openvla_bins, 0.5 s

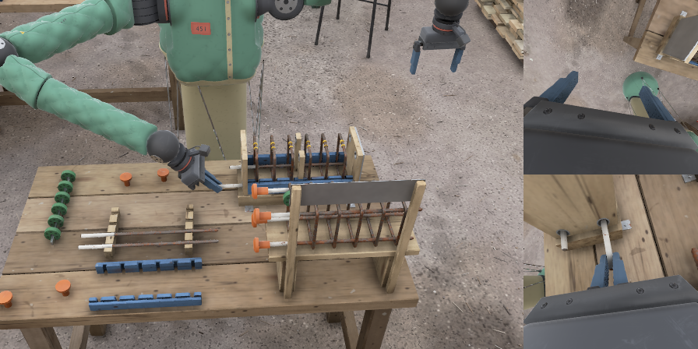R -129 34 1583, 65 52 55, 7 68 -73, 9. L 491 -304 1562, -2 73 68, -99 7 -10, 110. Base. Camera 1154, 2 -74 -68

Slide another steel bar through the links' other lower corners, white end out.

166 127 130 128 128 128 0 128 128 128 128 128 128 255 128 128 128
